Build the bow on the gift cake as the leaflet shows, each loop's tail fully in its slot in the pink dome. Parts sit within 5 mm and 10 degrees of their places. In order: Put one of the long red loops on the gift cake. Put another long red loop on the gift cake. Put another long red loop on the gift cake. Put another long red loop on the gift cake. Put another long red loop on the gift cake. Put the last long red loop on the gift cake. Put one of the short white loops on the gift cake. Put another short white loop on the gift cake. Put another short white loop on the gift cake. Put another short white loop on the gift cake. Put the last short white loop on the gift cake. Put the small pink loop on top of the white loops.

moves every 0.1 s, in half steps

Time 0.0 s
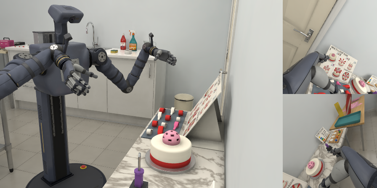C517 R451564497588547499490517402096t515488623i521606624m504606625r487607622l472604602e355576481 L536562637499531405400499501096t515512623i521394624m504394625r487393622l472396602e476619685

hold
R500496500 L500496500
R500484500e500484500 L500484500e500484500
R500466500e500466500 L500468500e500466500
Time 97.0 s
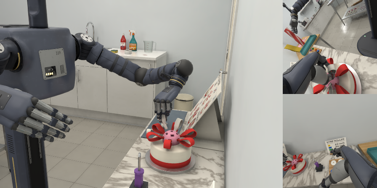C517 R448557387544564563582500443096t515488623i521606624m504606625r487607622l472604602e330529393 L523597486504599489577504563001t515466624i516444626m507456570r491460562l479460556e502574567

hold
hold
L500500500500500500500
hold
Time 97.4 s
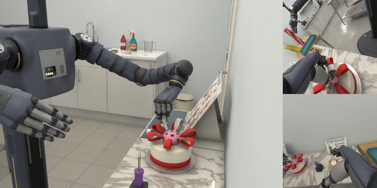C517 R448557387544564563582500443096t515488623i521606624m504606625r487607622l472604602e330529393 L523597486504599489577504563001t515466624i516444626m507456570r491460562l479460556e502574567

L502500499496502501500
L506502499494502501500
L507506497
L506510493
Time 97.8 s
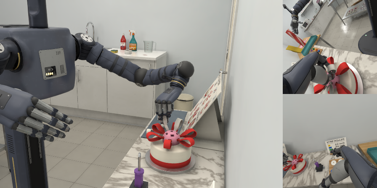C517 R448557387544564563582500443096t515488623i521606624m504606625r487607622l472604602e330529393 L524598485504599486578506563001t515466624i516444626m507456570r491460562l479460556e502574566

L506512491
L506514491
L506512491
L506510493
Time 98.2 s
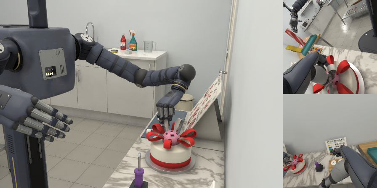C517 R448557387544564563582500443096t515488623i521606624m504606625r487607622l472604602e330529393 L526601483504599486578506563001t515466624i516444626m507456570r491460562l479460556e502575564

L503506495
hold
hold
L502502500
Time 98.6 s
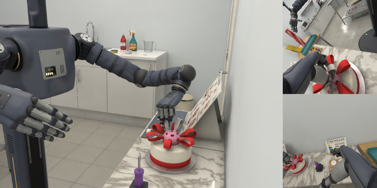C517 R448557387544564563582500443096t515488623i521606624m504606625r487607622l472604602e330529393 L526601483504599486578506563001t515466624i516444626m507456570r491460562l479460556e502575564

Lt500497499
Lt500499500i500501500
Lt500501500i500499500
Lt500502500i500497500
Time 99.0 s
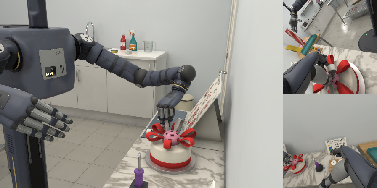C517 R448557387544564563582500443096t515488623i521606624m504606625r487607622l472604602e330529393 L526601483504599486578506563002t515467624i516443626m507456570r491460562l479460556e502575564

Lt500504500i500496500
Lt500505500i499494500
Lt500506500i498490500m500500502r500500502l500500501
Lt500503500i498490499l500500502
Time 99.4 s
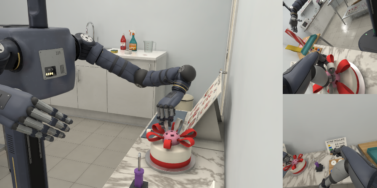C517 R448557387544564563582500443096t515488623i521606624m504606625r487607622l472604602e330529393 L526602483504599486578506563011t515472624i515436626m507456571r491460563l479460557e502575564

Lt500501500i498491499m500501503
Li500499500m500500502r500500502
L500494500i500502500m499500502l500501501
L497478505r500500502
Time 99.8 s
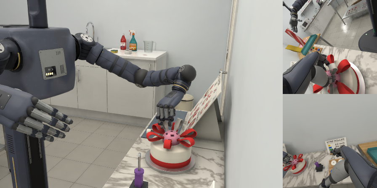C517 R448557387544564563582500443096t515488623i521606624m504606625r487607622l472604602e330529393 L526601483504599486578506563013t515473624i515432625m506457573r491460565l478460559e502575564

L495458513
L494442525500496502500m500500501l501500501
L493436537499492506500i500501500
L492440550497480512500
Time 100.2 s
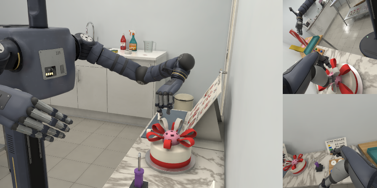C517 R448557387544564563582500443096t515488623i521606624m504606625r487607622l472604602e330529393 L525589489502599485575508566013t515473624i515433625m506457574r491460566l479461560e503572568

L494448562495466519500
L495456581496454526500
L498462596495448530500
L498472604497444530500
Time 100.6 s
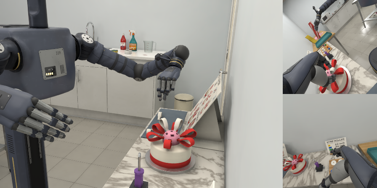C517 R448557387544564563582500443096t515488623i521606624m504606625r487607622l472604602e330529393 L523579507490597480545522587012t515473624i515433625m506457574r491460566l479461560e499572587

L497484606499444531500
L499496607499444531500
L503506601499446529500
L503510583501456523500e436450598
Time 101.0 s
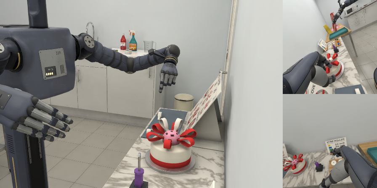C517 R448557387544564563582500443096t515488623i521606624m504606625r487607622l472604602e330529393 L523578526479594474506528596012t515473624i515433625m506457574r491460566l479461560e485568613

L501510564502464517500e446436580
L502512554503468515500e452440563
L502514552503470515500e452466546
L502516552503470515500e452506530
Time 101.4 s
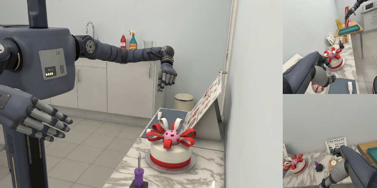C517 R448557387544564563582500443096t515488623i521606624m504606625r487607622l472604602e330529393 L524581540475592469475525594012t515473624i515433625m506457574r491460566l479461560e474557627

L503520556503470513500e451540517
L503522558503468513500e449560506
L505528567505460515500e439564504
L505540581506448520500
